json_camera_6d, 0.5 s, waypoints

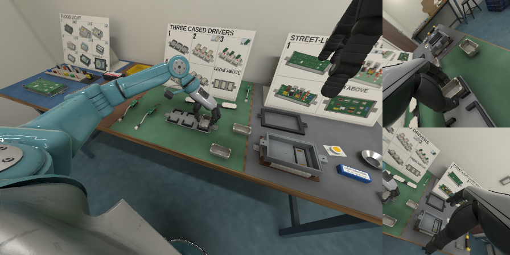R 187 -81 179, 0 67 74, 56 -61 56, 96, tips 15 -12 123, 21 106 124, 4 106 125. L 57 -27 541, 4 68 73, -94 -23 26, 35, tips 16 -20 124, 21 -70 126, 4 -71 126. Base. Camera 411, 0 -67 -74
{"right": {"position": [0.187, -0.081, 0.179], "rotation": [-0.831, -0.411, 0.374, 0.556, -0.615, 0.560], "gripper": 0.096, "thumb": [0.015, -0.012, 0.123], "index": [0.021, 0.106, 0.124], "middle": [0.004, 0.106, 0.125]}, "left": {"position": [0.057, -0.027, 0.541], "rotation": [-0.343, 0.693, -0.634, -0.939, -0.226, 0.261], "gripper": 0.035, "thumb": [0.016, -0.020, 0.124], "index": [0.021, -0.070, 0.126], "middle": [0.004, -0.071, 0.126]}, "base": [0.000, 0.000, 0.000]}

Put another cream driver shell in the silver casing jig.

{"right": {"position": [0.187, -0.081, 0.179], "rotation": [-0.831, -0.411, 0.374, 0.556, -0.615, 0.560], "gripper": 0.096, "thumb": [0.015, -0.012, 0.123], "index": [0.021, 0.106, 0.124], "middle": [0.004, 0.106, 0.125]}, "left": {"position": [0.057, -0.027, 0.541], "rotation": [-0.343, 0.693, -0.634, -0.939, -0.225, 0.261], "gripper": 0.049, "thumb": [0.016, -0.015, 0.124], "index": [0.021, -0.078, 0.126], "middle": [0.004, -0.078, 0.126]}, "base": [0.000, 0.000, 0.000]}
